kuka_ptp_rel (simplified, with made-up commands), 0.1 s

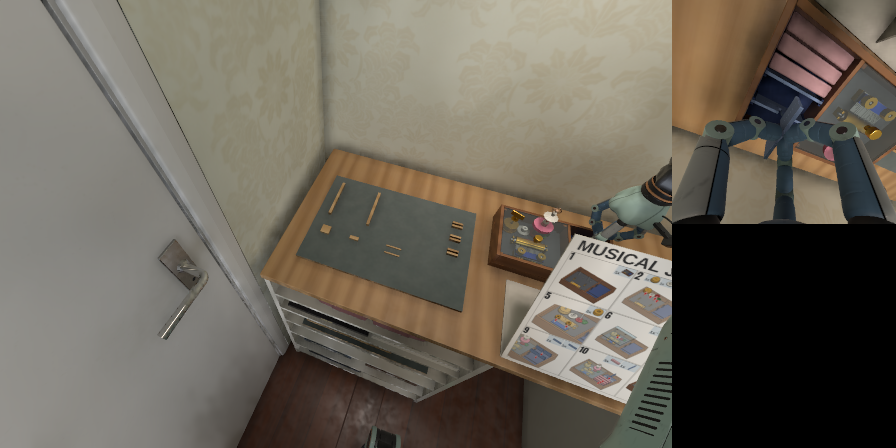R joints 19 57 47 6 70 -110, 629 -202 90, 0 6 -100, 1 100 6, 2, tips 0 -11 132, 6 5 132, -6 5 132. Torso joints 279. Base. Camera 40 236 699, 54 20 -82, 36 -93 0

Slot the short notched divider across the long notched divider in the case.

PTP_REL {A1 -0.74, A2 -0.64, A3 1.53, A4 -2.44, A5 -1.47, A6 1.64}
GRIP(0.0)
